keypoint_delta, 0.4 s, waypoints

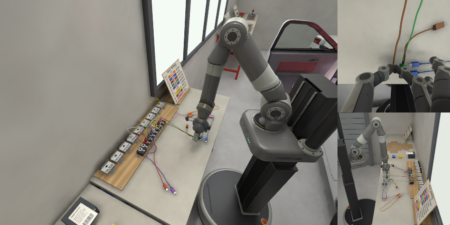R 182 866 746, -8 100 2, 49 2 87, 0, tips 0 -11 176, 30 100 174, 0 7 178, -30 100 173. Base. Camera 951, 0 65 76, 100 1 0

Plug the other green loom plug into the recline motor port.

R476504468505501503509501501t500505498i500500500m500491496r500500500 B500500500
